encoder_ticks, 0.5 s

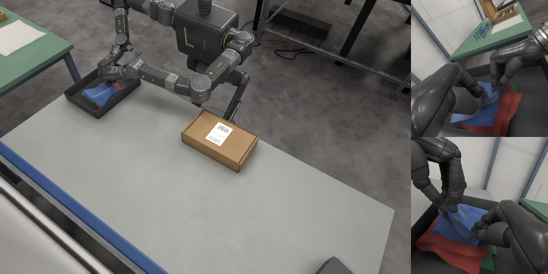R joints 107 95 -128 135 -6 -38 117, 442 -327 893, 52 31 -80, 85 -30 43, 0, tips 16 46 125, 23 53 127, 2 46 125, -12 47 122, -27 49 109. L joints 88 0 -85 80 76 -36 21, 455 -263 941, -6 -39 -92, -42 85 -33, 0, tips 13 -38 125, 21 -51 126, 5 -52 126, -12 -47 122, -28 -49 109. Torso joints 233. Base. Camera 1081 671 1883, -51 -31 -80, -55 83 3
3271,3125,594,3584,1980,1619,3379,0,16,46,125,23,53,127,2,46,125,-12,47,122,-27,49,109,3044,2047,1086,2962,2911,1635,2283,0,13,-38,125,21,-51,126,5,-52,126,-12,-47,122,-28,-49,109,233,0,0,2048

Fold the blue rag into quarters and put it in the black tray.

3287,3123,691,3549,2225,1672,3203,0,19,81,107,18,29,115,5,38,120,-12,47,122,-27,49,109,3072,2022,1108,2864,3076,1586,2218,0,20,-73,107,19,-32,117,5,-41,121,-12,-47,122,-28,-50,109,232,0,0,2048
